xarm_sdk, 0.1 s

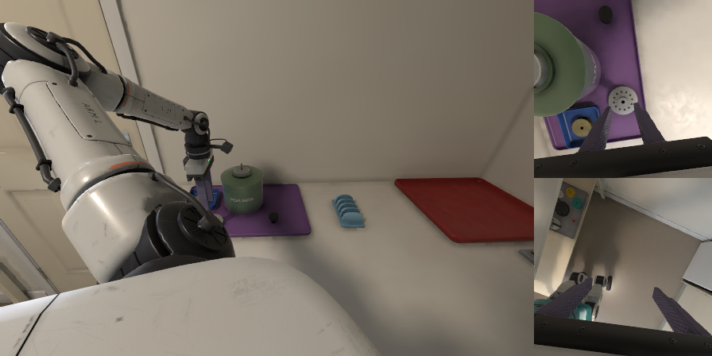R 372 -334 401, 0 0 -100, 0 -100 0, 128. L 73 678 96, 0 0 -100, -27 -96 0, 46. Base. Head 73 30. Camera 96 87 514, 25 83 -50, 96 -28 0
right.set_servo_cartesian([372.2, -333.7, 400.9, -179.9, 0.0, 0.0])
right.set_gripper_position(850)
left.set_servo_cartesian([72.9, 677.8, 96.0, 180.0, -0.1, -15.8])
left.set_gripper_position(305)
base.move(0.0, 0.0, 0.0)
head.move(73.5, 30.2)

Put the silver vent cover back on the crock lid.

right.set_servo_cartesian([372.2, -333.7, 401.0, -180.0, 0.0, 0.0])
left.set_servo_cartesian([72.7, 677.6, 63.6, 180.1, 0.1, -15.9])
base.move(0.1, 0.0, 0.0)
